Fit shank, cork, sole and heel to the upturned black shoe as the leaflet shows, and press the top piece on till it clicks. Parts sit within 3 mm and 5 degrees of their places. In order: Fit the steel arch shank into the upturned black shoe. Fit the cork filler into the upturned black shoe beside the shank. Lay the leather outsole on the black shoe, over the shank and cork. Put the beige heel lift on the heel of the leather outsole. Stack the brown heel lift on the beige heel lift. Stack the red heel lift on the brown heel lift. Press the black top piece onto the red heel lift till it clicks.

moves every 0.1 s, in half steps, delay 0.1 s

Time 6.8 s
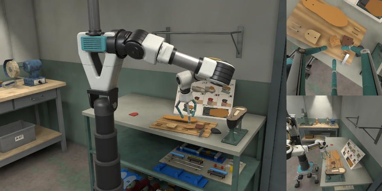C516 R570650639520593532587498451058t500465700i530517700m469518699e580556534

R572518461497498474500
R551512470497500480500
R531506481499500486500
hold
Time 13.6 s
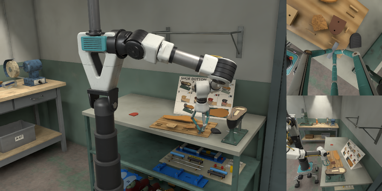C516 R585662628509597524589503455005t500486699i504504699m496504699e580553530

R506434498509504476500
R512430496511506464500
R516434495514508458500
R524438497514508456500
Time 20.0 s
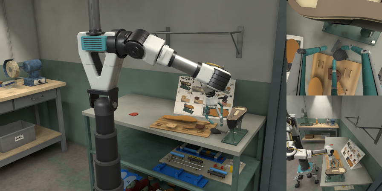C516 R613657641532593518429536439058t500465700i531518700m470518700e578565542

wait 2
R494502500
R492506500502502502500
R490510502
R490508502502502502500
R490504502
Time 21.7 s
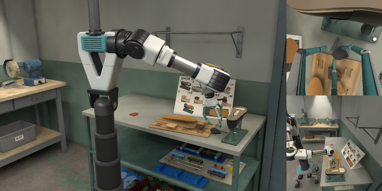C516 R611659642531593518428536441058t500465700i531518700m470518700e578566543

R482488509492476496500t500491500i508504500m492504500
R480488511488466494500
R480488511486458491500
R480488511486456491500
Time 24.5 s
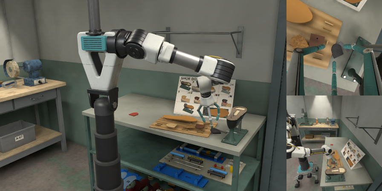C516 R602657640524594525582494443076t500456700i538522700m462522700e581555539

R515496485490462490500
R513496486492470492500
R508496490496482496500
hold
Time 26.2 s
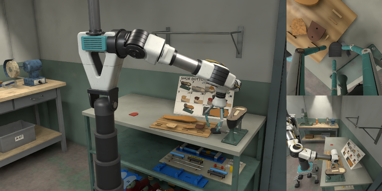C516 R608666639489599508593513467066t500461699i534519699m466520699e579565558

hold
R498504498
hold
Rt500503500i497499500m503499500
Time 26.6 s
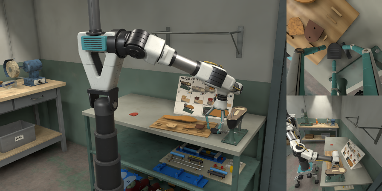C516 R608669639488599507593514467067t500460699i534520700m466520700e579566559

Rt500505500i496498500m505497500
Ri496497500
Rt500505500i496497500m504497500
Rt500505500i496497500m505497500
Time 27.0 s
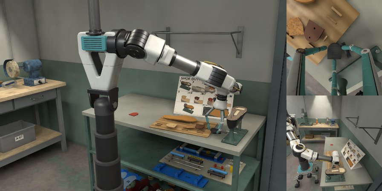C516 R608669640488599507593514467057t500465699i531518700m470517700e579566559

Rt500505500i495498500
Rt500502500i496498499m503498499
Rt500506498i490495497m509495497
Rm510495497
Rt500507498i491495498m510495498
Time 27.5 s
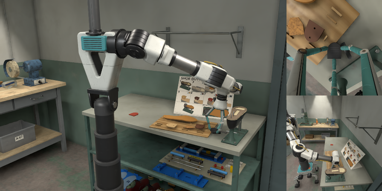C516 R608669640488599507593514467046t500471698i526515699m474514698e579565559

Rt500506499i490495498m510495498
R496492498t500507499i489494498m511494498
R496484498t500508498i487493497m512493497
R498474498t500509498i486492496m514492496
R498466500t500510498i485492496m515492496
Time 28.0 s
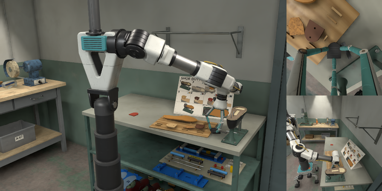C516 R608668639488599507593514467046t500472698i526515699m475514699e579565558

R498472500
hold
hold
hold
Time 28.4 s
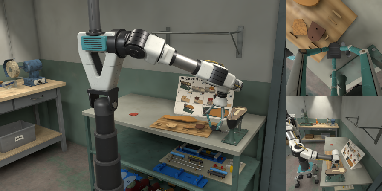C516 R608664639488599507593514467046t500472698i526515699m475514699e580563557

R496486504502498498500
R494478510504494492500
R491474520509488482500
R487476526511482472500
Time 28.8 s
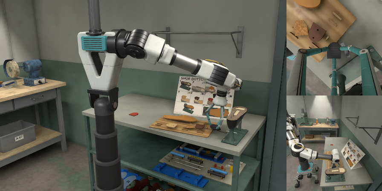C516 R608662641492599509595511470046t500472698i526515699m475514699e580562556

R485480529515478467500
R483484531515474465500
R485486535511470466500
R483490539507466470500
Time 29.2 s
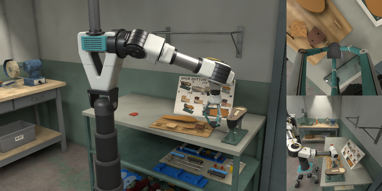C516 R607659647509598517599493485046t500472698i526515699m475514699e581560552

R486494544501462476500
R488496546495458484500
R490498548486458493500
R492500546480460503500
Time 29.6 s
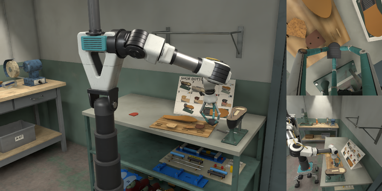C516 R606659655516597519598482508046t500472698i526515699m475514699e581561557

R492502546476462509500
R494502544474464513500
R494506544473464515500
R494508544477464515500
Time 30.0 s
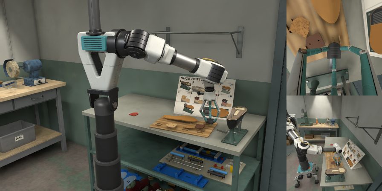C516 R605660662506600506595492531046t500472698i526515699m475514699e578563574

R490514544484464511500
R491518540492468506500
R491520528498476502500
R493516516500486500500
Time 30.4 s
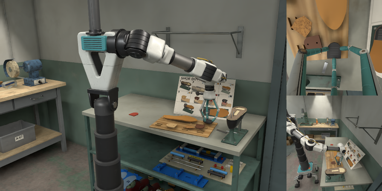C516 R603664668500600499587500549046t500472698i526515699m475514699e573565588

R496510506500492498500
hold
Rt500505499i491495498m509495498
Rt500495501i501501500m499501500
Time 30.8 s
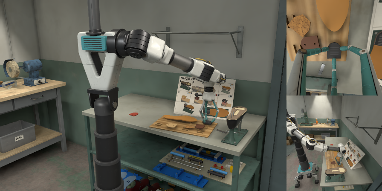C516 R603665669501600499585500552046t500472698i526515699m475514699e572565589

Rt500489501i508505500m491505500
Rt500488501i510506501m490507501
Ri508505501m492505501
hold
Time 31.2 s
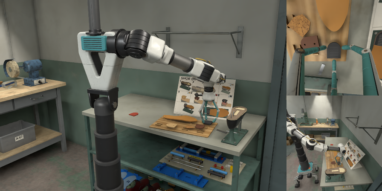C516 R603665669501600500585499552067t500460699i535520700m466520700e572565589

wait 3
R496488498504500496500t500505500i495497500m504498500
R496480498510500490500
R494474496521500481500t500501500i498499500m502499500
R492472492527498473500t500506499i493496498m508495498
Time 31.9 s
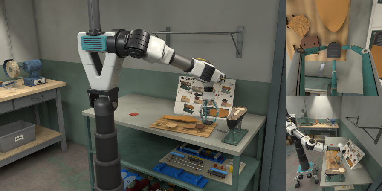C516 R603664669504600503585495552060t500464699i531518700m468518700e575564583

R490474490533498469500t500501500i499500500m501499500
R488476488535498467500
R491480486535498465500
R491480482533496465500
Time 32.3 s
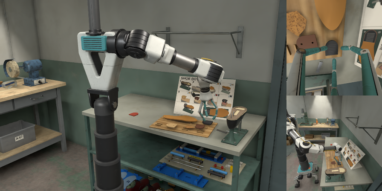C516 R604660669522595522581470550057t500465699i530517700m470517700e579562567

R493484478533496463500i501500500
R497486470529496463500
R506486448521494467500
R517484427507494474500
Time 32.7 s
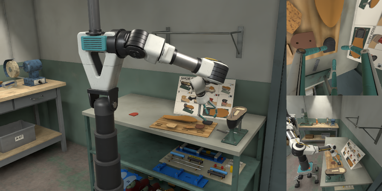C516 R604657666541583539571445543058t500465699i530518700m470517700e581561554

R523490421488494490500
R525496431474494507500
R524504449465496521500
R519510461463496529500
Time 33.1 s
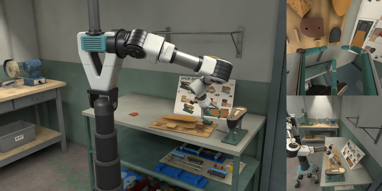C516 R609656654543583536567444549058t500465699i531518700m470517700e582555548

R513516470469498527500
R507518480479498521500
R500514490488498512500
hold
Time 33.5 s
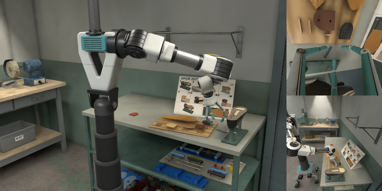C516 R611660648530593521572463558058t500465699i531518700m470517700e583556551

R498500498
hold
hold
hold
R504502500494502506500t500505500i495497500m505497500
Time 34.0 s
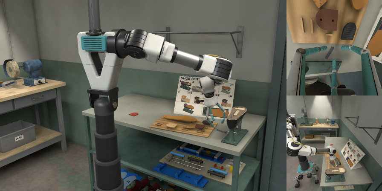C516 R611660648529594520573465559058t500465699i531518700m470517700e583556552

R510508502487502514500t500511500i490494500m510494500
R518514505479502523500t500512500i490494500m510494500
R520518507475502529500t500504499i494497498m506497498
R522520507471504533500t500501500i498499500m502499500
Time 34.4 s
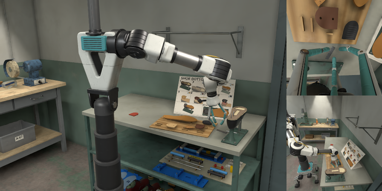C516 R613663647519598509576480561034t500476699i520512699m480511699e582558559

R520522507471504531500t500503499i496498499m504498499
R518526505477504525500t500508499i491495498m509495498
R516530503483502517500t500499500i500500501m500500501
R510530498t500498501i503502501m496502501
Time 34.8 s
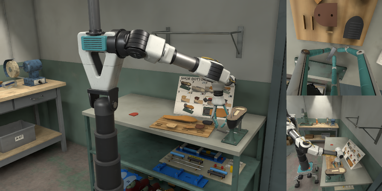C516 R616668648502600495579502561022t500480698i514508698m486508698e578563576

R504522498
R500512496m498501500
hold
hold
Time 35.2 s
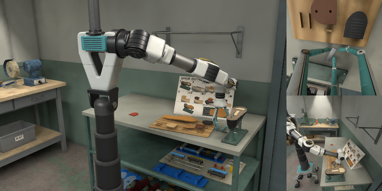C516 R617671648501600493579504561032t500477699i519511699m481511699e576564579

Rt500502500i498499500m502499500
Rt500505500i497498500m504498500
Rm504498500
Rt500505500i497498501m504498500
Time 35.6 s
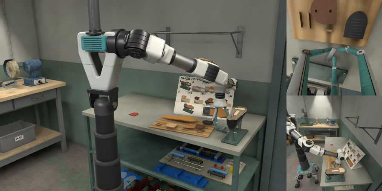C516 R617672648501600493579503561025t500482699i517510699m484509699e576564579

Rt500505500i497499501m504498500
Rt500505500i497499501m504498500
R498500498t500505500i496498500m504498500
Rt500505500i496498500m504497500
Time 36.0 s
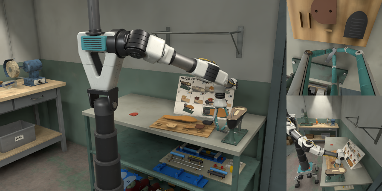C516 R617671648501600493579503561016t500487699i514508699m488508700e576564579

Rt500505500i496498500m504497500
Rt500505500i496497500m504496500
Rt500499500i496497500m505496499
Ri500499500m506495499
Rm506495499
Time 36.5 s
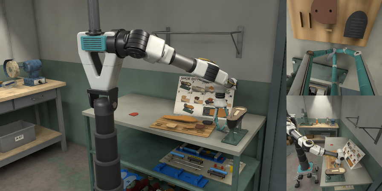C516 R617671648501600493579503561011t500489700i510507700m491507700e576564580

Rt500501500m505495499
Rt500502499i497497499m503496498
Rt500507498i491494497m508492496
Rt500511496i486491494m514489493
Rt500513495i486490493m515488492
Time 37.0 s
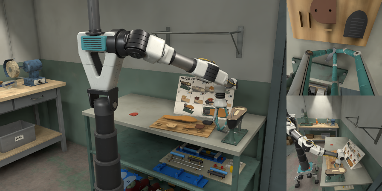C516 R617671648501600493579503561007t500488699i507506699m495506700e576564580

Ri488490494
hold
R496498498t500513496
R496492498
R496486498
R496474498
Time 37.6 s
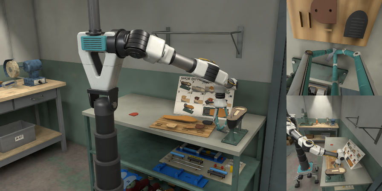C516 R617671647501600493579504561006t500488699i505506698m497506699e576564579

R496466500
R496470500
hold
hold
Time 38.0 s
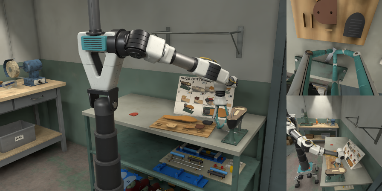C516 R617667647501600493579503561005t500488699i505506698m497506699e577562577

hold
R494484500502502498500
R490470502504504496500
R486454503513508486500
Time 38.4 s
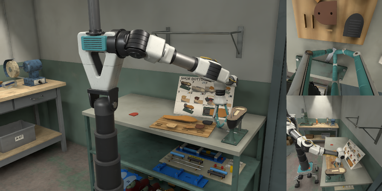C516 R617665648502600494580502560005t500488699i505506698m497506699e578561576

R482444503521512479500
R480442499527516471500
R480446497531518469500
R480450495533518469500
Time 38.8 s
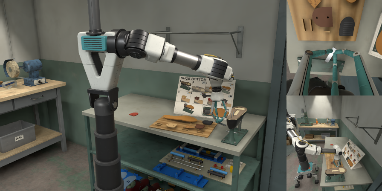C516 R615656649517598507583482552005t500488699i505506698m497506699e582556561

R482452497535518471500
R484454495535518473500
R486452495535518473500
R486452495537518475500
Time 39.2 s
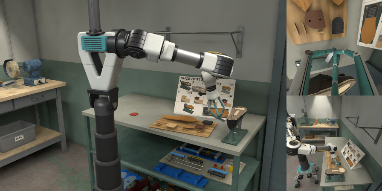C516 R614648649534591524583459537005t500488699i505506698m497506699e584551548

R488450494537520477500
R490444494537524483500
R492436492534528491500
R498426490530534501500
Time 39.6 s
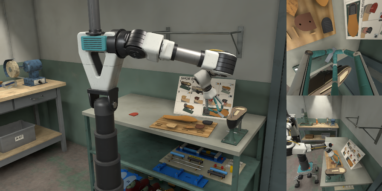C516 R614639649548580537581444515005t500488699i505506698m497506699e584547540

R505422484526538509500
R515418479524540513500
R519422473523540515500
R527432463521540517500
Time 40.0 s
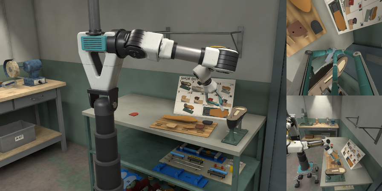C516 R616626646551577537585449488005t500488699i505506698m497506699e584542534

R536442455517540519500
R542458454507538524500
R544470456499534530500
R544484460493530536500
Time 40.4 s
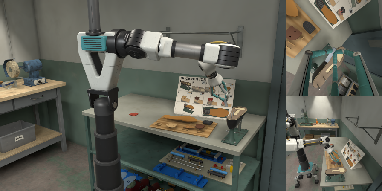C516 R623618638548582531586462466005t500488699i505506698m497506699e583537529

R541492464491528538500
R539500467489524540500
R537506467486524542500
R537512467486522542500
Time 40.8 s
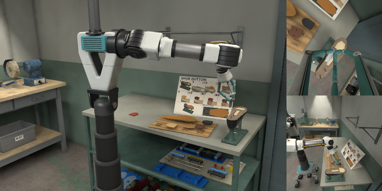C516 R630619631532593518587480454005t500488699i505506698m497506699e584538533

R537518467487522540500
R537526467487520538500
R535530469487518536500
R523532477491514526500
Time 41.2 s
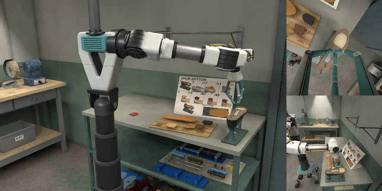C516 R635624625510599508583496445005t500488699i505506698m497506699e585542541

R513528484493510516500
R502516490
hold
hold
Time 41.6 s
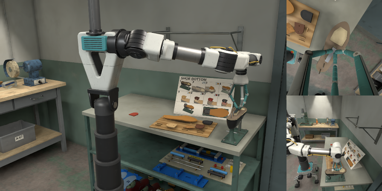C516 R637628623503600505581500441005t500488699i505506698m497506699e585545545

hold
R496498500
R496500500500502500500
R496502502
R496506502
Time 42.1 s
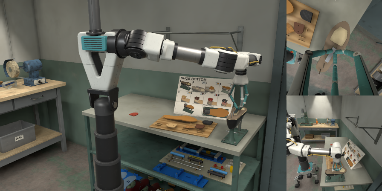C516 R637628623504600505581500441005t500488699i505506698m497506699e585545545

R498508502e500500508
R498510500
R498508500
R498506500
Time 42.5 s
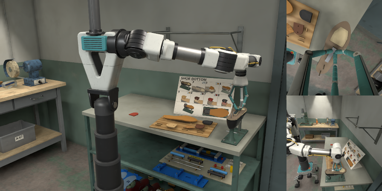C516 R637630624503600504580500441005t500488699i505506698m497506699e585545546

hold
hold
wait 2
Rt500510496i493493496m508491495
Rt500500499i503499500m496498499
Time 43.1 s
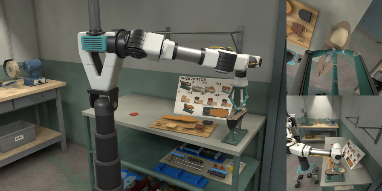C516 R637631624504600505580500441005t500488699i505506698m497506699e585545546

Rt500493500i511504501m487504500
Rt500491501i513505502m485505501
Rt500491501i511505501m487506501
Ri508504501m495502500
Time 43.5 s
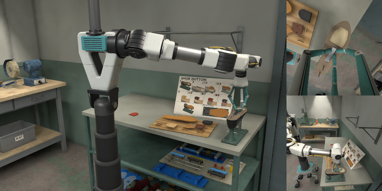C516 R637631624504600505580500441024t500480699i514509699m484509699e585545546

Rt500499500i507503501m499501500
Rt500501500i505503501
Ri505503502
hold
hold
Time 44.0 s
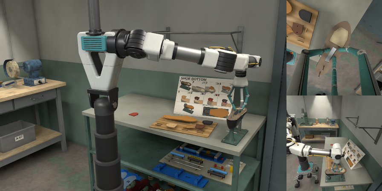C516 R637631624504600505580500441031t500479700i519511699m481511699e585545546

R490488502500500498500t500495500i509505501m496502500
R482480505502500496500t500489500i514508501m491505500
R462472511507498484500t500485500i518511500m486508500
R443470516511496474500t500485500i511507500m486508501
R429476519515494465500i504503499m491505500
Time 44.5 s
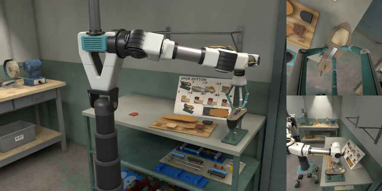C516 R634628625509599507581497441061t500465700i535521700m470517699e585542540

R427486521519494461500i499499500
R427496521521494461500
R429500519521492461500
R427504519521492461500
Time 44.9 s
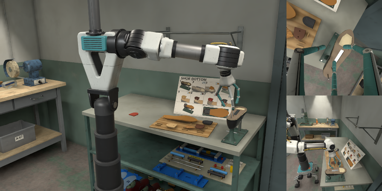C516 R624626629531593518580485443071t500458700i536521700m464521699e583537530

R423510521521490463500
R411516531519486469500
R399522536515484477500
R390528542511480486500
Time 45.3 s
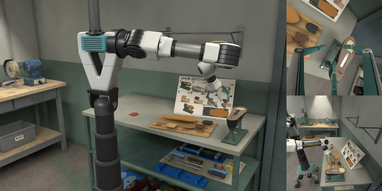C516 R612628634548582531580474446071t500458700i536521700m464521699e583538528

R386534546504480496500
R386542546498478504500
R386546546494478508500
R396550544487478516500
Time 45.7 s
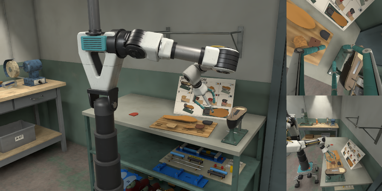C516 R593634642545580539585474455071t500458700i536521700m464521699e583546535

R404550543481480523500
R416552541473484529500e501538570
R425556539469486531500e499538578
R437558534471488527500e493542576
